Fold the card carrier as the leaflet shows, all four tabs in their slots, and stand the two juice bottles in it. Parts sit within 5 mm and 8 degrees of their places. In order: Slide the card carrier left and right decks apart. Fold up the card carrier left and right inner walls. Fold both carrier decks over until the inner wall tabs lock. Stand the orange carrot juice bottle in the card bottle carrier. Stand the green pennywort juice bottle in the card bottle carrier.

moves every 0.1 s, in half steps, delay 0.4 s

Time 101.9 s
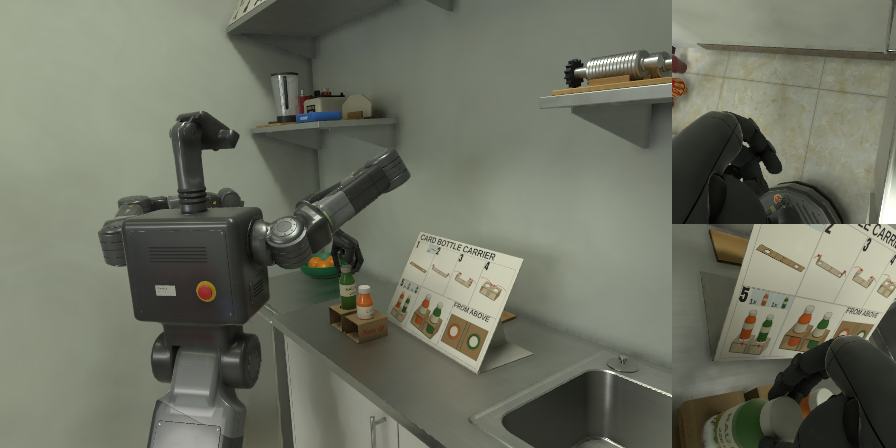C511 R503603596497600498597502477027t515524624i524565625m507567625r490542556l478542551e532526555 L402605658542590491588457480018t517476606i517430608m506456574r490460566l478461560e338551616

R498510497
R499506498
R499504498
hold
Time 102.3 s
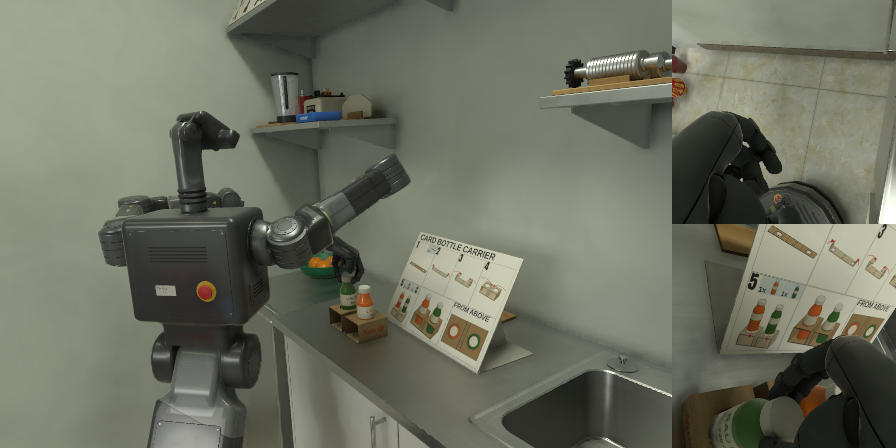C511 R503610596497600498597502477027t515524624i524565625m507567625r490542556l478542551e533529557 L402605658542590491588457480018t517476606i517430608m506456574r490460566l478461560e338551616

hold
R499496498
hold
hold
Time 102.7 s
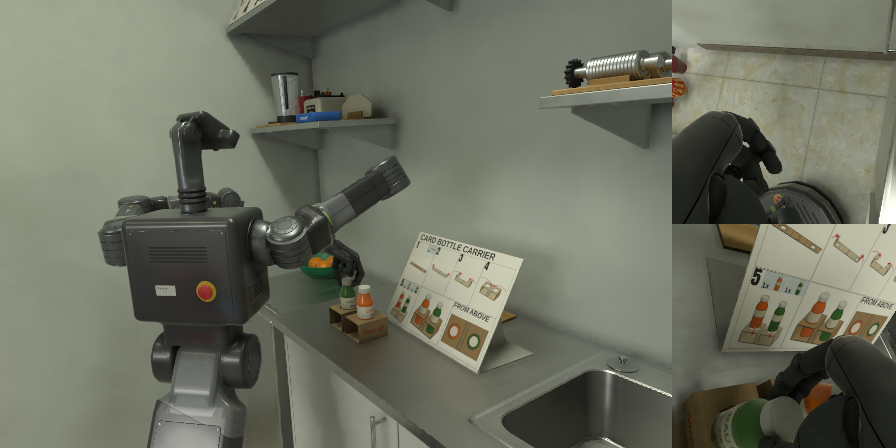C511 R503612596497600498597502477027t515524624i524565625m507567625r490542556l478542551e533530557 L402605658542590491588457480018t517476606i517430608m506456574r490460566l478461560e338551616

hold
R499498498t502519495i498490497m499491497r500501500
Rt501508498i499496499m500496499
R499500498t500499500i500501500m500501500r500499500
Rt500499500i500501500r500499500
Rt500499500i500502500m500502500
Rt500498500i500502500m500502500
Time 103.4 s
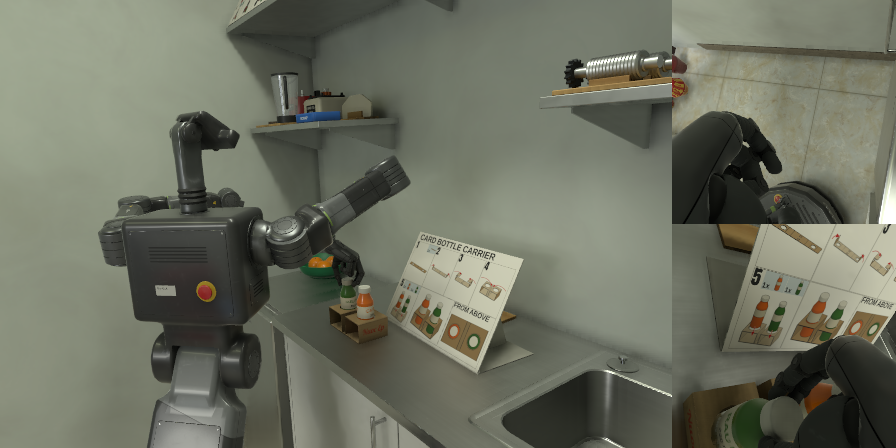C511 R503612596497600498597502477027t515524624i524566625m506567625r490543556l478542551e533530557 L402605658542590491588457480018t517476606i517430608m506456574r490460566l478461560e338551616

Rt500496500i500505500m500505500
Rt500491500i500512500m500510500r500499502l500499501
Rt500488500i500515500m500514500r500499506l501498505
Rr500499505
hold
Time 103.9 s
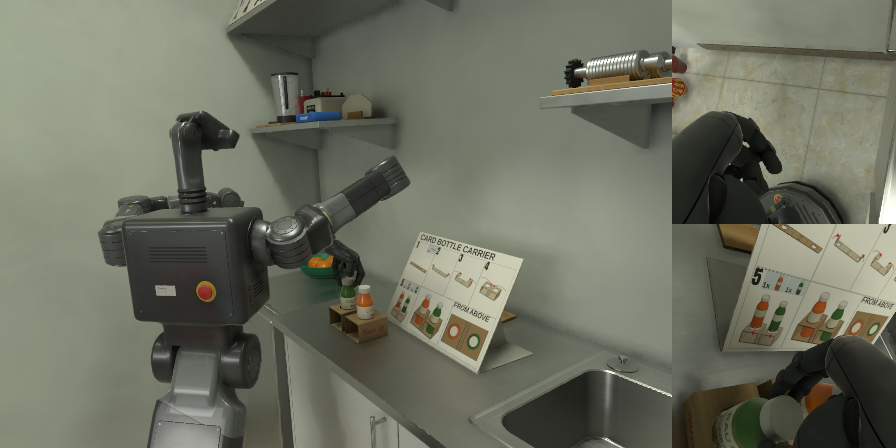C511 R503613596497600498597502477033t516521624i524569626m506570625r490542556l478542551e533530558 L402605658542590491588457480018t517476606i517430608m506456574r490460566l478461560e338551616

Rt500499500r500500502l501499503
Rr500500502
Ri499500500r500500502l500499502
R499496498r500500502l500500502
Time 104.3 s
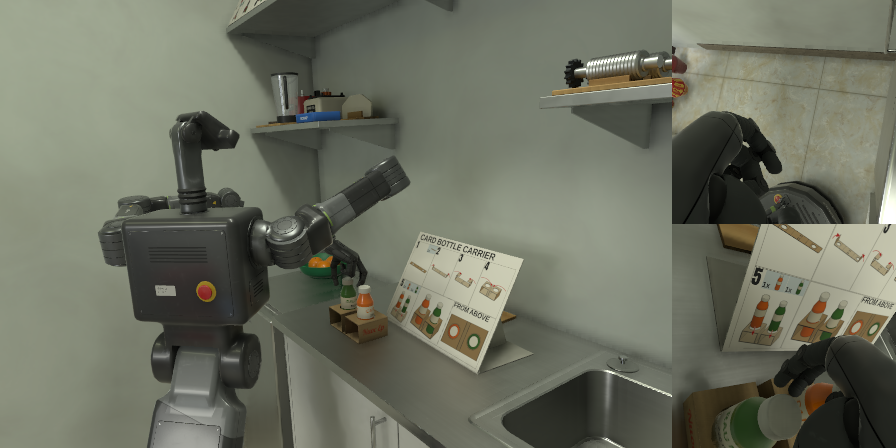C511 R503613596497600498597502477059t515510624i524584626m507584625r490541561l479540555e533530558 L402605658542590491588457480018t517476606i517430608m506456574r490460566l478461560e338551616

R499488498r500500502
R499476498r500500502
R499460498
R501446497l500500501
R503424496
R505406497502500499500
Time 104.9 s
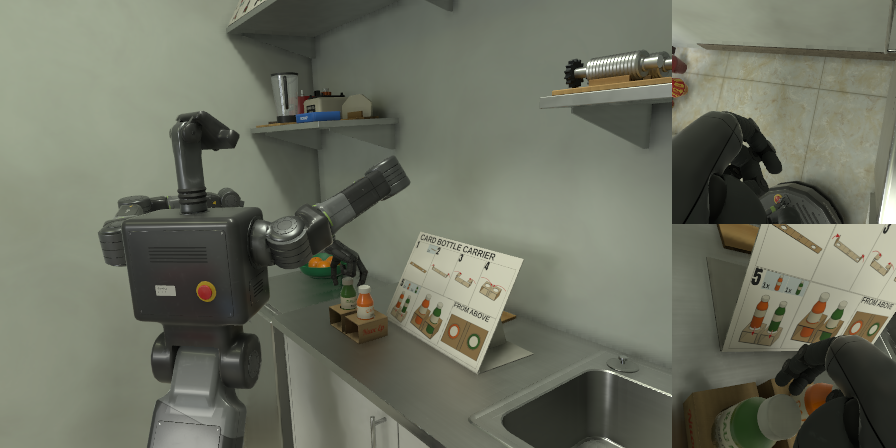C511 R503612596497600498597502477060t515510624i523584626m507584625r490541564l479539559e533530557 L402605658542590491588457480018t517476606i517430608m506456574r490460566l478461560e338551616

R497394490e496454463
R487394480501500497500e485442465
R474398466e472428463
R464408456501500497500e462418457
